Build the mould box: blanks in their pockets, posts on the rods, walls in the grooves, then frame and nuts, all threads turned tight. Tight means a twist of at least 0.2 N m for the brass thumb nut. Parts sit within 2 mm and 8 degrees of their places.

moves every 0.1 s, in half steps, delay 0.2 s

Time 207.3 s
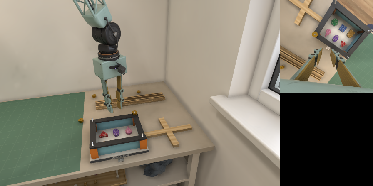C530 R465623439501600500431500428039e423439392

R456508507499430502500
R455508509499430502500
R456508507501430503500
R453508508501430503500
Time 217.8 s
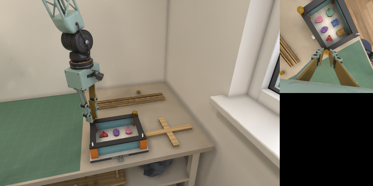C530 R442626425500600500442500418024e416432389

R500500500500580500500
R500500500500582500500
R500500500500582500500
R500500500500582500500
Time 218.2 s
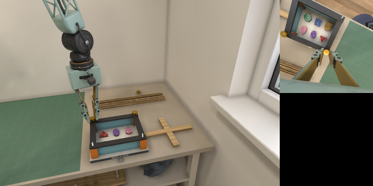C530 R442626425500600500406500467024e415432389

R500500500500582500500
R500500500500566500500
R500500500502544501510
R500500500500524500509
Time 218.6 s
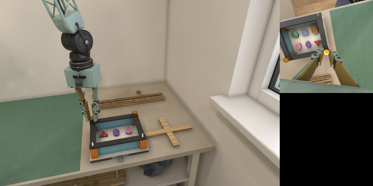C530 R442626425500600500404500528024e415432389

hold
hold
R500500500500500500500
hold
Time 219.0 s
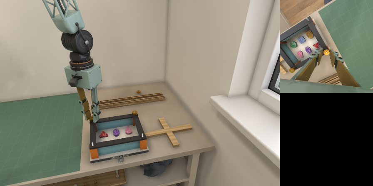C530 R442626424500600500409500542033e415432389

hold
R500500500500466500500
R500500500500430500500
R500500500500418500500
R500500500500420500500
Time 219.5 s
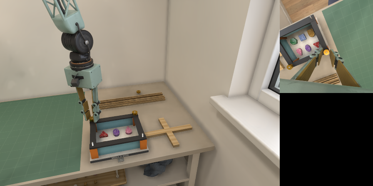C530 R442626425500600500402500518033e415432389

R500500500500420500500
R500500500500418500500
R500500500500418500500
R500500500500420500500
